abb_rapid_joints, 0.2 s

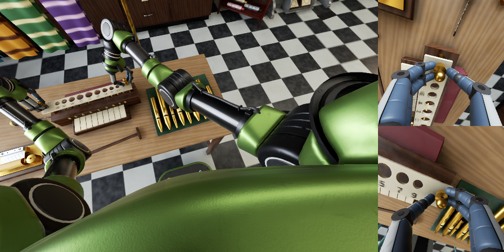R joints -29 58 43 40 -101 93, 645 164 149, 0 -1 -100, 55 -84 1, 19, tips 0 -20 146, 12 16 147, -12 17 147. L joints 35 37 83 14 -83 161, 620 561 149, -1 -1 -100, 97 23 -1, 19, tips 0 18 145, 12 -19 147, -12 -17 146. Torso joints 551. Base. Head -16 68. Camera 90 -13 751, 35 -10 -93, -28 -96 0
T_ROB_R: MoveAbsJ [-28.5,58.1,42.8,40.4,-101.3,93.2], vmax, fine, tool0;
T_ROB_R: g_MoveTo 19.3;
T_ROB_R: Set_thumb [0.0,-19.6,146.0];
T_ROB_R: Set_index [11.5,16.5,147.0];
T_ROB_R: Set_middle [-11.5,17.1,147.0];
T_ROB_L: MoveAbsJ [34.8,36.8,83.4,14.1,-82.8,161.4], vmax, fine, tool0;
T_ROB_L: g_MoveTo 18.9;
T_ROB_L: Set_thumb [0.0,18.2,144.9];
T_ROB_L: Set_index [11.5,-18.6,146.6];
T_ROB_L: Set_middle [-11.5,-17.1,146.3];
Set_torso [551.0];
Set_base [0.0,0.0,0.0];
Set_head [-16.0,68.2];

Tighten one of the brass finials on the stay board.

T_ROB_R: MoveAbsJ [-28.4,53.4,52.1,39.4,-95.4,107.6], vmax, fine, tool0;
T_ROB_R: g_MoveTo 3.1;
T_ROB_R: Set_thumb [0.0,-15.1,144.0];
T_ROB_R: Set_index [11.5,12.1,145.5];
T_ROB_R: Set_middle [-11.5,13.2,145.4];
T_ROB_L: MoveAbsJ [36.1,38.0,81.4,23.4,-86.4,147.3], vmax, fine, tool0;
T_ROB_L: g_MoveTo 1.1;
T_ROB_L: Set_thumb [0.0,7.4,140.1];
T_ROB_L: Set_index [11.5,-9.5,143.5];
T_ROB_L: Set_middle [-11.5,-8.5,143.2];
Set_base [-0.2,-0.2,0.0];
